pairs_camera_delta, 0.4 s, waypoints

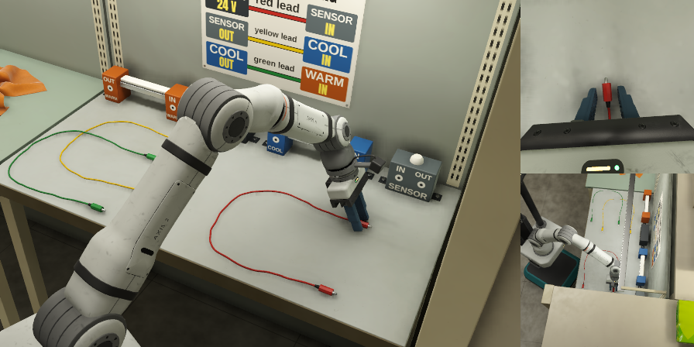R 224 105 1346, 35 84 41, -45 53 -72, 32. Camera 917, 4 -79 -61

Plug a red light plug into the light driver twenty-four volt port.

position x=+0 y=+0 z=+0 rotation rx=+0.1 ry=+0.0 rz=-0.1 grip=-32
